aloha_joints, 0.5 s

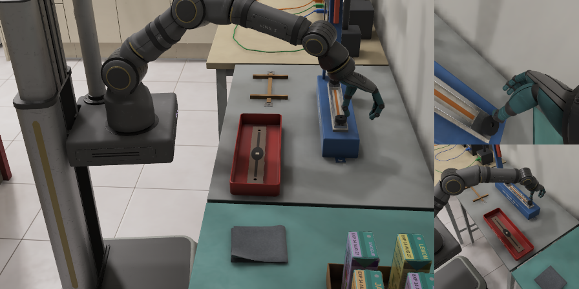R joints 11 42 -18 62 26 42 -22, 642 -189 97, 0 0 -100, 98 -21 0, 44, tips 11 10 104, 18 66 105, 4 66 105. Torso joints 448. Base. Camera 307 -1333 729, -1 85 -52, 100 -1 -4
[0.185, 0.739, -0.314, 1.086, 0.453, 0.729, -0.383, 0.54, 0.011, 0.010, 0.104, 0.018, 0.066, 0.105, 0.004, 0.066, 0.105, 0.448, 0.000, 0.000, 0.000]

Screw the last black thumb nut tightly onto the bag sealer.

[0.214, 0.640, -0.289, 1.267, 0.471, 0.656, -0.467, 0.65, 0.009, 0.002, 0.101, 0.018, 0.066, 0.105, 0.004, 0.066, 0.105, 0.448, 0.000, 0.000, 0.000]
